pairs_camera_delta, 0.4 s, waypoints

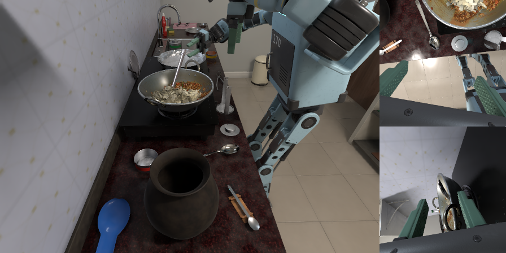R 0 -394 1071, -71 60 -38, 6 59 81, 49. L 145 -268 672, 1 79 62, 33 -58 74, 108. Base. Camera 1453, -1 -78 -62

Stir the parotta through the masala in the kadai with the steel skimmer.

R: position x=-26 y=+26 z=-17 rotation rx=+0.0 ry=+0.7 rz=+0.6 grip=-19 | L: position x=+0 y=+0 z=+0 | base forward=+0 left=+0 turn_left=+0.0
